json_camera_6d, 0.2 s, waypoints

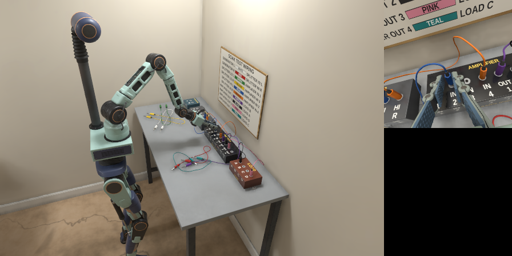R 146 -14 1873, 77 32 55, 35 51 -79, 21. Base. Camera 1098, 0 -84 -54
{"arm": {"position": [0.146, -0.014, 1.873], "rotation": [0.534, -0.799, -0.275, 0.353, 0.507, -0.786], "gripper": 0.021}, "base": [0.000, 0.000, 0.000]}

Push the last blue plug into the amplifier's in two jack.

{"arm": {"position": [0.147, -0.014, 1.873], "rotation": [0.532, -0.800, -0.276, 0.353, 0.506, -0.787], "gripper": 0.000}, "base": [0.000, 0.000, 0.000]}
